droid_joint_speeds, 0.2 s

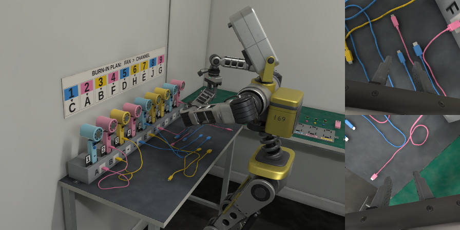R joints 88 73 -83 106 92 -96 -23, 405 -359 180, -1 1 -100, 83 -55 -1, 42. L joints 64 -14 -84 73 42 -113 133, 407 -80 63, 29 36 -89, 79 -61 0, 42. Torso joints 407. Base. Camera -254 1376 808, 43 -82 -39, -87 -49 6

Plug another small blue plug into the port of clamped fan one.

[0.01, 0.00, -0.06, 0.00, -0.01, 0.05, 0.00, 0.61, 0.07, 0.00, 0.05, 0.05, 0.06, -0.08, 0.00, 0.61, -0.045, 0.000, 0.000, 0.00]
